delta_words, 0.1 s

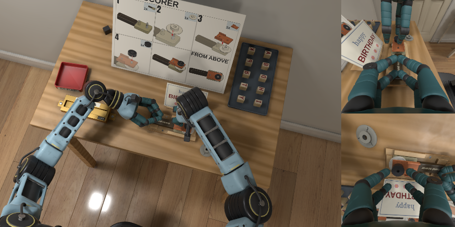R 63 1097 394, 2 99 14, -99 0 13, 32, tips 19 -24 131, 19 24 131, -19 23 131, -19 -23 131. L -45 1108 405, 85 47 -22, -26 0 -97, 0, tips 19 5 131, 19 -8 131, -19 -7 130, -19 6 130. Base. Camera 1964, 0 94 35, 100 0 0

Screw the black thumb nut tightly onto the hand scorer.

R left 11 near 2 ccw 38 open 1t500500500i500500500m500500500r500500500 L left 1 down 3 tipaway 0 open 1t500498498i500504498m500504498r500498499 B500500500
